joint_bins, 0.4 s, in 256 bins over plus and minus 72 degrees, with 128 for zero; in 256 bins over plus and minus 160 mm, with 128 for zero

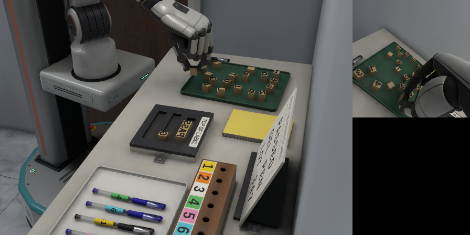R joints 26 -17 129 28 49 -80, 497 -79 69, 8 2 -100, 96 28 8, 3, tips 29 46 177, 30 84 178, 7 57 90, -14 54 83, -30 54 78. Torso joints 295. Camera 1029 -981 598, -46 70 -55, 84 54 -2

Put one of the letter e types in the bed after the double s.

141 147 105 126 141 115 0 128 128 128 128 128 128 128 128 128 128 128 128 128 128 128 128
